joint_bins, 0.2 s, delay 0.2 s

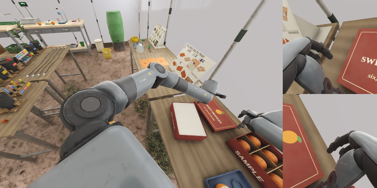R joints 72 41 -91 67 57 -38 58, 754 -163 81, 0 0 -100, 100 7 0, 47, tips 16 3 124, 27 90 125, 6 44 75, -13 40 67. L joints 76 30 -96 62 52 -55 90, 750 108 81, 0 -1 -100, -94 -35 0, 48, tips 17 -3 123, 28 -90 125, 6 -44 75, -13 -40 67. Torso joints 740. Base. Head 48 48. Camera 103 59 643, 45 50 -74, 74 -67 0

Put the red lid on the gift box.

121 121 126 118 123 135 130 126 128 128 128 128 128 128 128 128 128 128 128 128 124 121 120 118 127 137 133 126 128 128 128 128 128 128 128 128 128 128 128 128 129 128 128 128 128 128
